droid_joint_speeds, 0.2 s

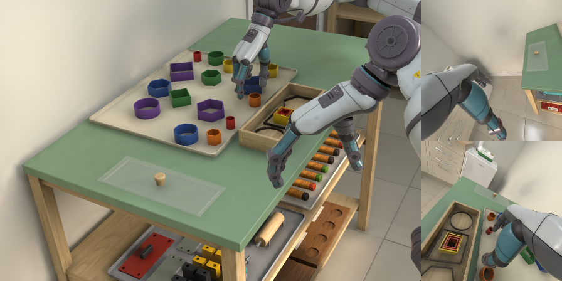R joints 129 57 -79 117 95 -64 4, 680 -130 100, -1 1 -100, 56 83 0, 45, tips 22 13 153, 21 103 155, 9 54 93. L joints 122 95 -41 135 89 -102 57, 469 442 257, 0 0 -100, -94 -35 0, 119, tips 22 14 152, 30 -130 154, 6 -130 154. Torso joints 269. Base. Camera 435 1254 843, 22 -81 -54, -97 -22 -6

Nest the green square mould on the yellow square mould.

[-0.03, -0.17, -0.04, -0.47, -0.29, -0.02, 0.26, 0.62, 0.000, 0.000, 0.000, 0.000, 0.000, 0.000, 0.000, 0.000, 0.000, 0.00, -0.01, 0.00, 0.00, 0.00, -0.01, 0.00, 0.00, 0.000, 0.000, 0.000, 0.000, 0.000, 0.000, 0.000, 0.000, 0.000, -0.001, 0.000, 0.000, 0.00]
